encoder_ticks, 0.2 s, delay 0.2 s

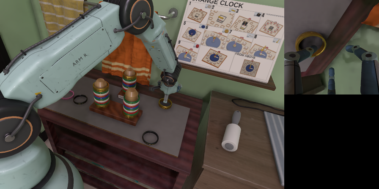R joints 25 51 86 73 20 -97, 627 -234 828, 55 5 -84, 83 8 55, 85, tips 0 -50 146, 44 25 147, -44 25 147. Torso joints 281. Base. Camera -165 -337 1411, 75 24 -62, 36 -93 8
2337,2627,3030,2877,2275,949,85,0,-50,146,44,25,147,-44,25,147,281,0,0,2048

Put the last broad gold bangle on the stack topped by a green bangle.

2338,2635,3041,2874,2268,943,86,0,-51,146,44,26,147,-44,25,147,281,0,0,2048
